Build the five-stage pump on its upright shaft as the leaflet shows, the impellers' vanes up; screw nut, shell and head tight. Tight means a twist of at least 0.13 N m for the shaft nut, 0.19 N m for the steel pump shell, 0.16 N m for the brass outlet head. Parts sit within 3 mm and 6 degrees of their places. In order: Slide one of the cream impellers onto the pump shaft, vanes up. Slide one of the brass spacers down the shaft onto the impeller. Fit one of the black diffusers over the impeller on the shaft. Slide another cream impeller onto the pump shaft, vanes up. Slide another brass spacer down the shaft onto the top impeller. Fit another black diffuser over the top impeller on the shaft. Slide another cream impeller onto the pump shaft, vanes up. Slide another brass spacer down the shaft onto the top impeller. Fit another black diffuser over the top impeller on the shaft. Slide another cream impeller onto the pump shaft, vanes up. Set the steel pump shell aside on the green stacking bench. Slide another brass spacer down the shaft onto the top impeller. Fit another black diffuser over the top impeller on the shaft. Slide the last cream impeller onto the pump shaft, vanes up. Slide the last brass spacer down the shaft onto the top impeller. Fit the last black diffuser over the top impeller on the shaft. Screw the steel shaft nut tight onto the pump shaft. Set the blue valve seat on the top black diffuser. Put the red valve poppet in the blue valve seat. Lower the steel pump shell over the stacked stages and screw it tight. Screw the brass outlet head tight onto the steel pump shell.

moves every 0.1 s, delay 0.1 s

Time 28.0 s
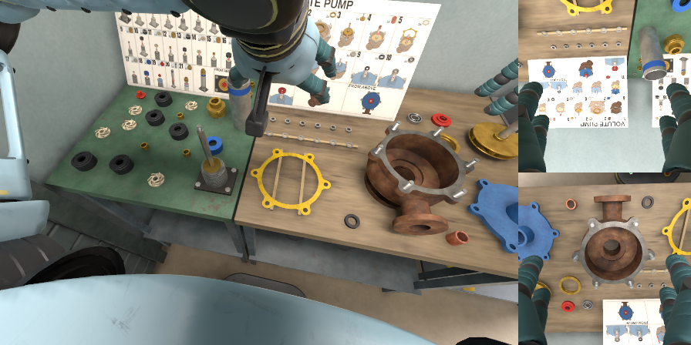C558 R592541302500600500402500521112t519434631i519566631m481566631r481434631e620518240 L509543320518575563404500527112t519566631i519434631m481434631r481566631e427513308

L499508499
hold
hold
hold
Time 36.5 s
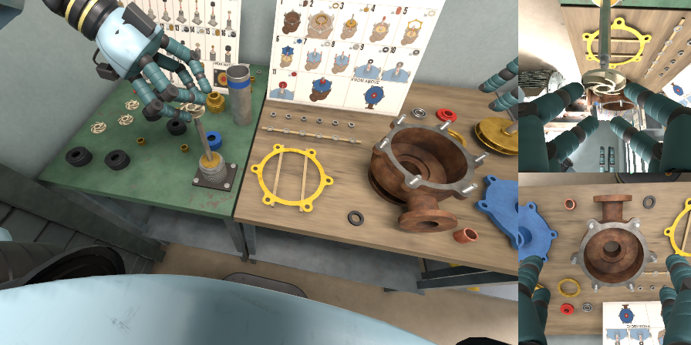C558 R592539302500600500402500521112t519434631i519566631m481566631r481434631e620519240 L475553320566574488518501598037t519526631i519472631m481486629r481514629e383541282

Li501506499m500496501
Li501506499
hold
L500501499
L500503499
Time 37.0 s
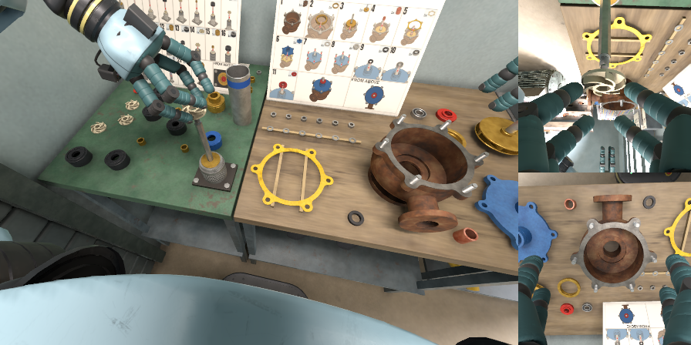C558 R592539302500600500402500521112t519434631i519566631m481566631r481434631e620519240 L475553320566574488518501598037t519526631i519472631m481482630r481518630e383541282

L500506499i501507499
L499509499i501507499
L499511499i501507499
L500512499i501507499
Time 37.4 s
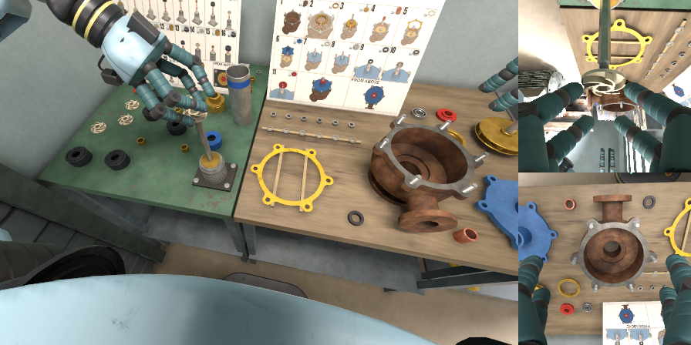C558 R592539302500600500402500521112t519434631i519566631m481566631r481434631e620519240 L475556320566574488518501598037t519526631i519472631m481482630r481518630e383541282

L500511499i502507499
L500510499i502507499
L500508499i502507499
L500506499i502507499
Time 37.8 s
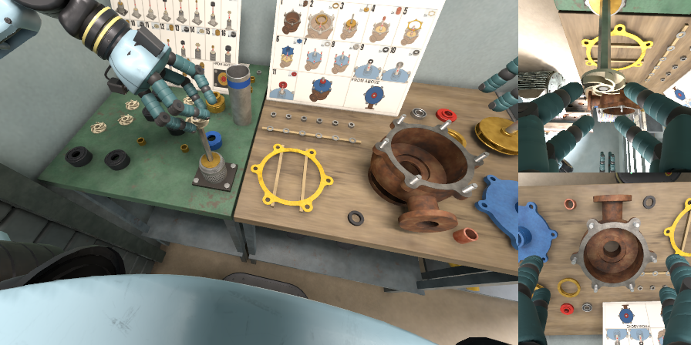C558 R592539302500600500402500521112t519434631i519566631m481566631r481434631e620519240 L475559320566574487518501598038t519526631i519472631m481482630r481518630e382542281

L500504499i502507499
Li502507499
Li502507499
Li502507499
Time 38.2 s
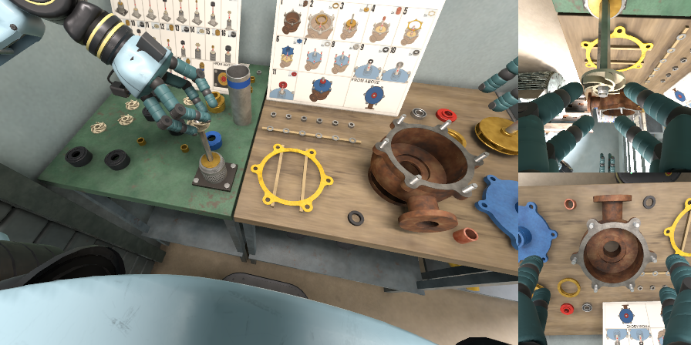C558 R592539302500600500402500521112t519434631i519566631m481566631r481434631e620519240 L475561320566574488518501598038t519526631i519472632m481482630r481518630e382543280

Li502507499
Li502507499
L500502499i502507499
L500510499i502507499
L500520499i502507499
L500532499i502507499
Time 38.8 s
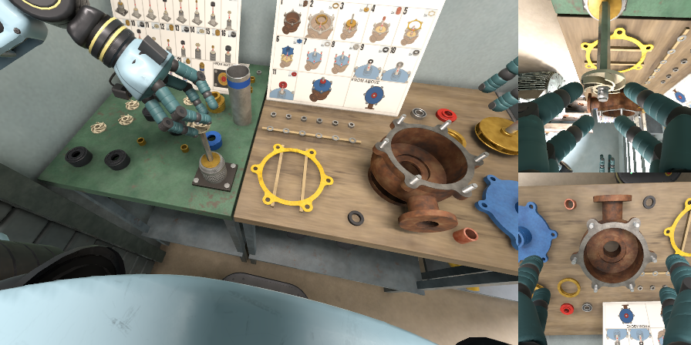C558 R592539302500600500402500521112t519434631i519566631m481566631r481434631e620519240 L475563320566574487518501598037t519526631i519472632m481482630r481518630e382543280

L500539499i502507499
L500542499501500500500i502507498
L500541499i503507498
L500537499i503508498m500501500r500499500
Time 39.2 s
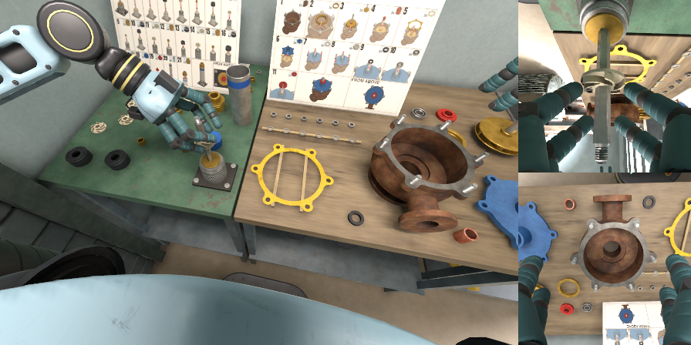C558 R592539302500600500402500521112t519434631i519566631m481566631r481434631e620519240 L475574320566574487518501598037t519525631i519472632m481482630r481518630e381545278

L500532498t499495498i503509498m500502499r500498499
L500527499i503510498m500503499r500497499
L500522499i503509498m500501499r500499499
L500515499t500497499i503507498m500499500r500501500
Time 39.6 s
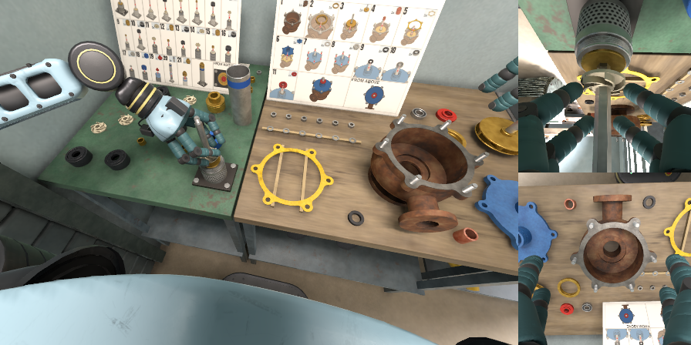C558 R592539302500600500402500521112t519434631i519566631m481566631r481434631e620519240 L475587320566574488518500598037t518525631i519472631m481483629r481516629e381547277

L500509499i503507499
Li502507499
Li502507499
Li502507499
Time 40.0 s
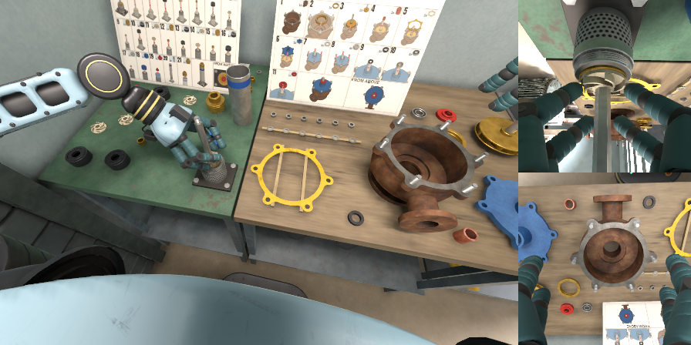C558 R592539302500600500402500521112t519434631i519566631m481566631r481434631e620519240 L475590320566574488518500598038t518526631i519472631m481482629r481517630e381548277

L500500499i502507499
Li502507499
Li502508498
Lt500498500i501504499
L500499499t500499500i500499500
Lt500502500i500497500m500498500r500502500
L500498499t500504500i500496500m500495500r500505500
L500492499t500508500i500493500m500488501r500513501
L499484499t500506500i500495500m500488501r500513501
L499471499i500499500m500490501
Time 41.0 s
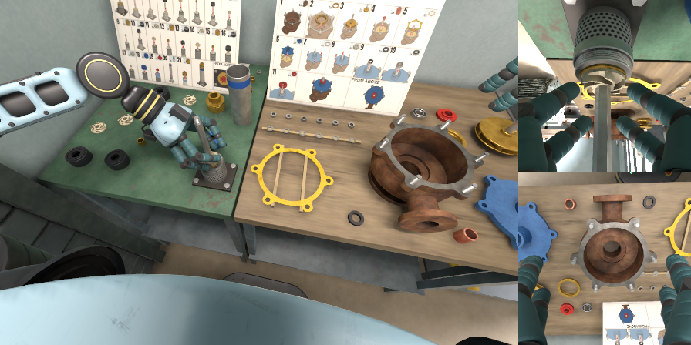C558 R592539302500600500402500521112t519434631i519566631m481566631r481434631e620519240 L475589320566574488518500598045t518530631i519468631m481478630r481522630e381547277

L500458499m500494501r500506501e501491503
L500447499e503489505
L499439500500499500500m500498500e504488507
L496439502500497500500r500501500e504490506
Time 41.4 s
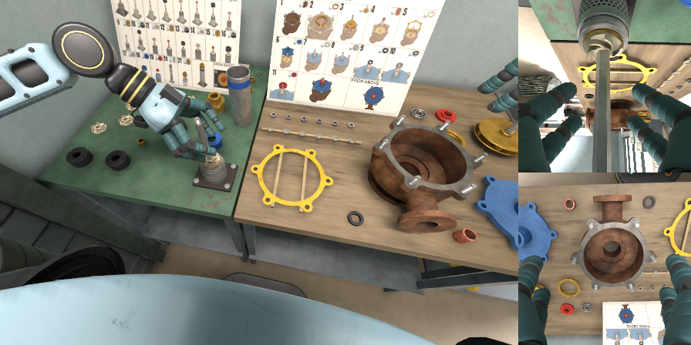C558 R592540302500600500402500521112t519434631i519566631m481566631r481434631e620519240 L475578320566574488518500598051t518533631i519466631m481469631r481532631e381546278

L493445505500494500500m500499500r500501500e503491505
L489458509500490500500e501493500
L484472513500486500500
L480489517500482500500
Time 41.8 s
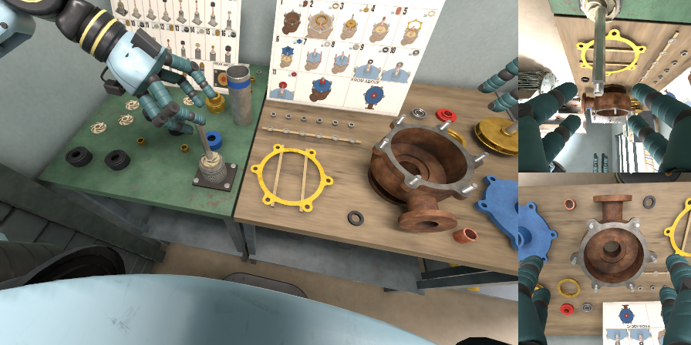C558 R592540302500600500402500521112t519434631i519566631m481566631r481434631e620519240 L473559322566575493512500599050t518533631i519467631m481467631r481533631e381542279

L476504521500479500500
L474519523500477501500
L473531524500476501500
L473542523500475501500
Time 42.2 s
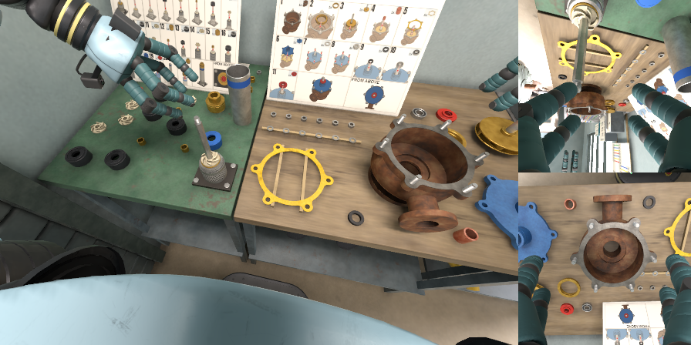C558 R592539302500600500402500521112t519434631i519566631m481566631r481434631e620519240 L465558330566575507489500599050t518533631i519467631m481467631r481533631e379543274

L473551522500476501500
L475557520500477502500
L477561518500480502500
L481561515500483502500
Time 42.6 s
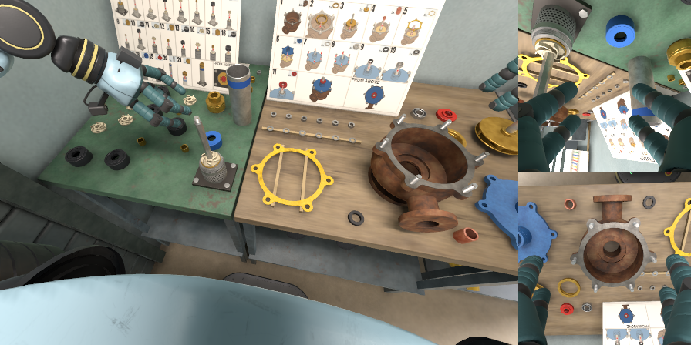C558 R592539302500600500402500521112t519434631i519566631m481566631r481434631e620519240 L457573338561575524462500593050t518533631i519467631m481467631r481533631e377546265

L486558511500487501500
L491549506500491501500
L495539503
L497526500
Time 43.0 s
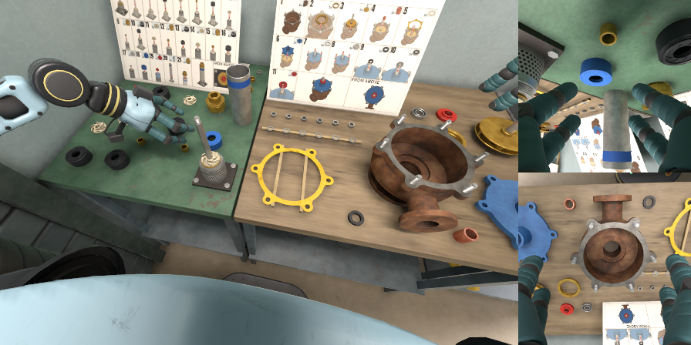C558 R592539302500600500402500521112t519434631i519566631m481566631r481434631e620519240 L452591343556576533448501586050t518533631i519467631m481467631r481533631e376547263

hold
hold
L500501499
hold
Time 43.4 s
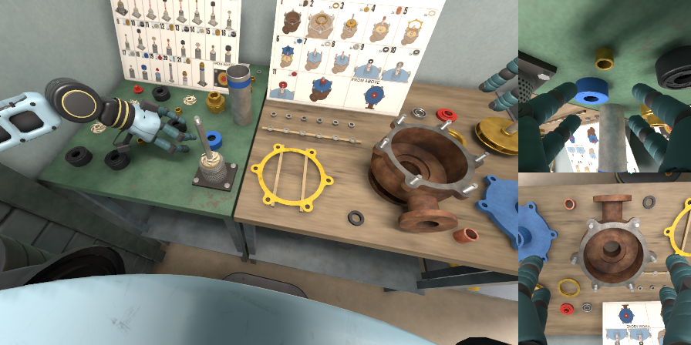C558 R592539302500600500402500521112t519434631i519566631m481566631r481434631e620519240 L450599343554576535446500584050t518533631i519467631m481467631r481533631e376547263

hold
L500504499t500490500i500505500m500505500r500495500
L500509499
L500515498t500495500i500505500m500505500r500495500
L500518499t500497500i500505500m500505500r500495500
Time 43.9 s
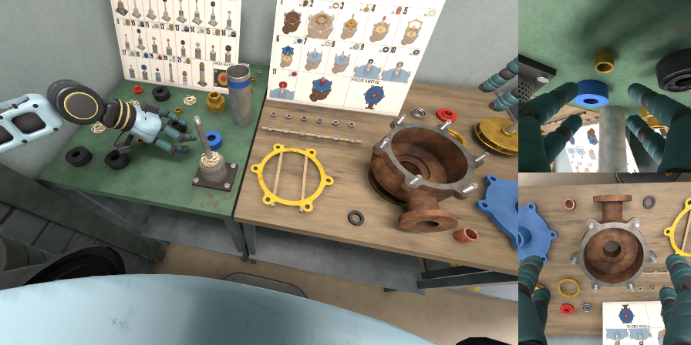C558 R592539302500600500402500521112t519434631i519566631m481566631r481434631e620519240 L451601343554577535446500584041t518527631i519469631m481470631r481530631e376547263

L500517499i500505500m500505500r500495500
L500514499t500499500i500502500m500501500r500498500
Lt500496499i500507498m500506498r500493498
Lt501500500i500501500m500501500r500499500
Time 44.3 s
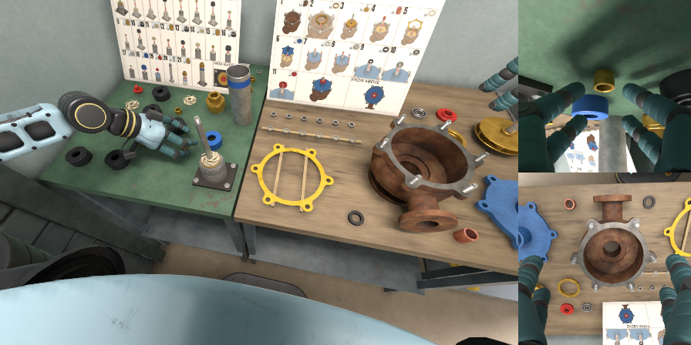C558 R592539302500600500402500521112t519434631i519566631m481566631r481434631e620519240 L450607343554577535446500584034t518524631i519474631m481475631r481525631e376547264

Lt500497500i500506499m500505499r500494499
L500500499t500501501i500500501m500500501r500501501
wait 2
Lt500489500i500510500m500511500r500490500
Lt500496499i500505499m500504499r500495499
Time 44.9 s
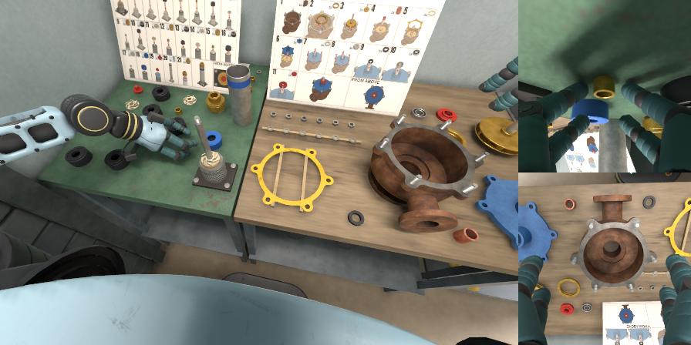C558 R592539302500600500402500521112t519434631i519566631m481566631r481434631e620519240 L450608343554577535446500584030t518523631i519477631m481477631r481523631e376547264

Lt500496500i500504500m500504500r500496500
Lt500499500m500505500r500495500
Lt501500500m500504500
Lm500504500
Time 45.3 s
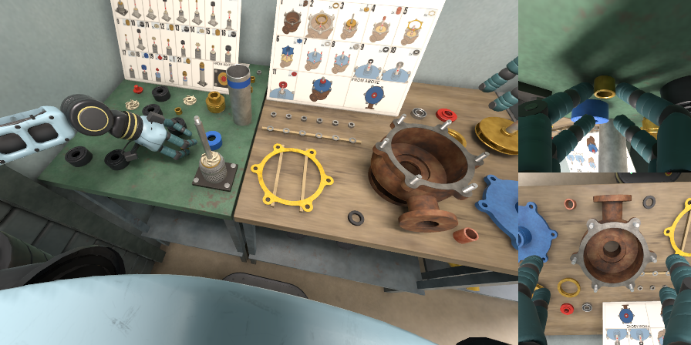C558 R592539302500600500402500521112t519434631i519566631m481566631r481434631e620519240 L450608343554577535446500584019t518517631i519482631m481484631r481516631e376547264

Lt500497499i500504499r500498499
Lt500493498i500509497m500506497r500494497
Lt500490497i500514495m500510495r500490495
Lt500491497i500514495m500511496r500490496
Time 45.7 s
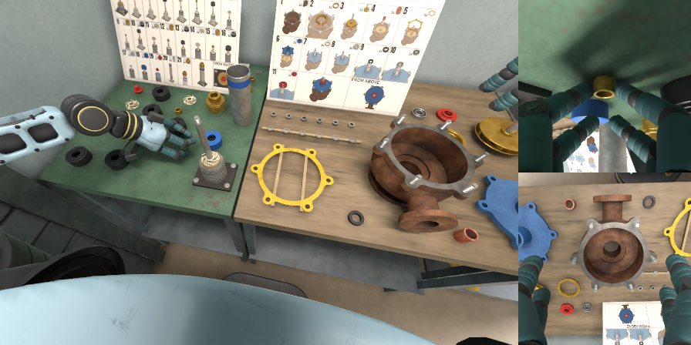C558 R592539302500600500402500521112t519434631i519566631m481566631r481434631e620519240 L450608343554577535446500584016t519516631i519483631m481488630r481511630e376547264

hold
Li500514495
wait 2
L500490499
L500479499
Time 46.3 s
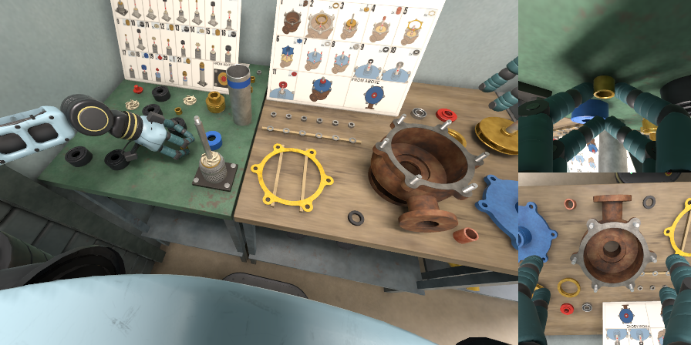C558 R592539302500600500402500521112t519434631i519566631m481566631r481434631e620519240 L450608343554577535446500584015t519515631i519484631m481494628r481507628e376547264

L502463498
L504452496500502500500
L507442493500505500500
L511436489500508500500
